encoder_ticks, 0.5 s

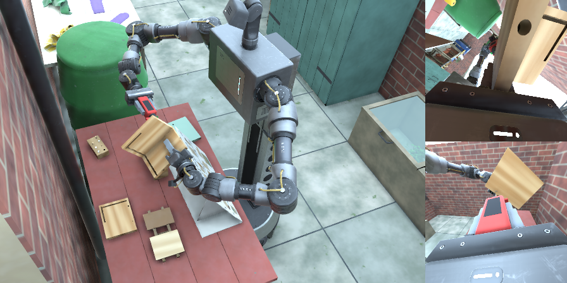R joints 68 49 -82 114 -6 25 60, 484 -52 392, 0 100 0, 98 0 20, 42. L joints 66 60 -80 111 -6 39 17, 487 146 389, 1 -100 0, 59 1 81, 15. Torso joints 837. Base. Camera 885 1091 1576, -35 -56 -75, -87 50 4
2820,2605,1112,3341,1983,2335,2729,42,2795,2731,1137,3310,1982,2489,2238,15,837,0,0,2048

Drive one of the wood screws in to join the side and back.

2818,2583,1113,3347,1986,2313,2740,32,2798,2713,1134,3321,1981,2468,2224,0,837,0,0,2048
